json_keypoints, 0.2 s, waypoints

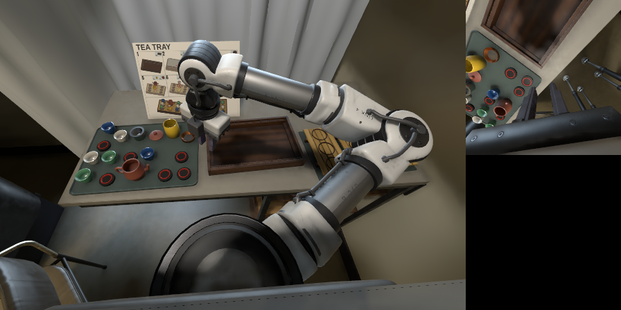R 570 44 205, 4 6 -100, -61 -79 -7, 25. Base. Camera 242 -5 605, 58 -4 -82, -6 -100 0
{"arm": {"points": [564.7, 37.0, 324.9, 583.4, 62.1, 206.9, 555.9, 26.5, 203.6]}, "base": [0.0, 0.0, 0.000]}

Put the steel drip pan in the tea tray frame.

{"arm": {"points": [597.3, -7.3, 314.7, 621.8, 15.4, 197.3, 589.3, -15.7, 193.2]}}
